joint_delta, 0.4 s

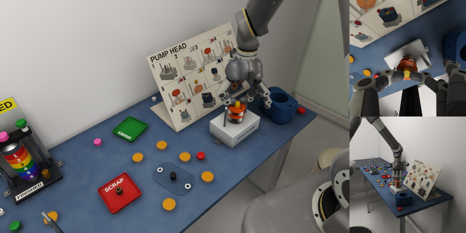R joints 7 29 -6 114 -3 43 74, 542 -89 138, 1 3 -100, -23 -97 -4, 11, tips 0 -20 159, 30 96 176, 0 14 161, -30 95 176. Torso joints 858. Base. Camera -13 329 703, 70 -23 -68, -37 -92 -7

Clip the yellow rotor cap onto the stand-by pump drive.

R501501500499501500499505t500497500i500500500m500503500r500499500 B500500500
